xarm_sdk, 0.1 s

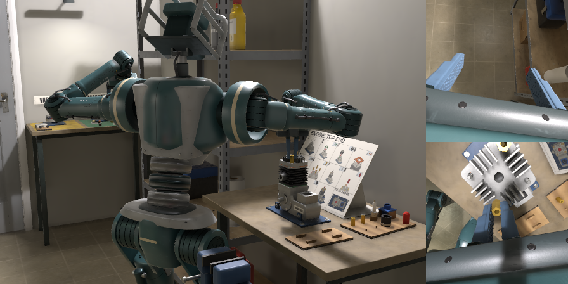R 455 -181 233, 0 -1 -100, 51 -86 1, 12. L 339 529 422, 46 49 -74, 72 -69 0, 95. Base. Camera -1178 -864 612, 83 52 -18, 53 -85 -1
right.set_servo_cartesian([454.8, -180.9, 233.0, 179.5, 0.3, 30.8])
right.set_gripper_position(95)
left.set_servo_cartesian([339.1, 529.4, 422.3, -179.7, -42.0, 46.3])
left.set_gripper_position(734)
base.move(0.0, 0.0, 0.0)

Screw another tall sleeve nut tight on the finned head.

right.set_servo_cartesian([456.8, -180.7, 233.0, 179.9, -0.3, 3.3])
right.set_gripper_position(64)
left.set_servo_cartesian([339.3, 529.6, 422.1, -179.7, -42.0, 46.3])
base.move(-0.2, -0.1, 0.0)
